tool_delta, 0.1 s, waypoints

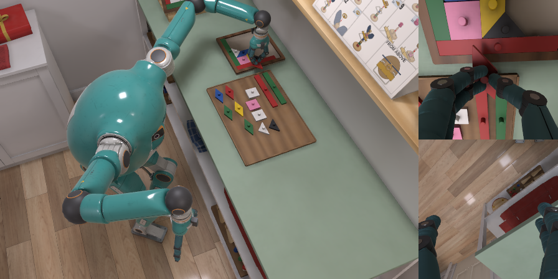R -92 1196 473, 0 100 0, 26 0 96, 126, tips 0 -75 146, 12 74 147, -12 74 147. L 206 1371 1394, -1 100 -1, 96 1 28, 1, tips 0 8 146, 12 -9 148, -12 -10 147. Base. Camera 1443, -1 82 57, 100 1 0

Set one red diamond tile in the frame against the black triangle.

R500500500 L588539506499500492499t500498499i500502499m500502499 B500500499
